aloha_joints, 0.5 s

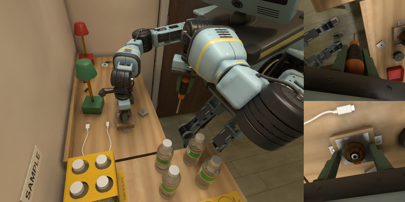R joints 106 12 -90 75 -99 85 -112, 554 -33 49, 0 0 -100, -9 -100 0, 63. L joints 129 29 -81 125 108 -95 155, 343 79 252, 0 0 -100, 83 -55 0, 29. Torso joints 414. Base. Camera 651 497 631, -30 -68 -67, -94 34 7
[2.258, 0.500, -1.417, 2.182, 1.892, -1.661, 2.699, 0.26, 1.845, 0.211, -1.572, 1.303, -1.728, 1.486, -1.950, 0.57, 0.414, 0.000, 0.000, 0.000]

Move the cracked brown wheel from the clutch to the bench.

[2.258, 0.500, -1.417, 2.182, 1.893, -1.662, 2.699, 0.00, 1.845, 0.212, -1.572, 1.305, -1.729, 1.485, -1.949, 0.46, 0.414, 0.000, 0.000, 0.000]
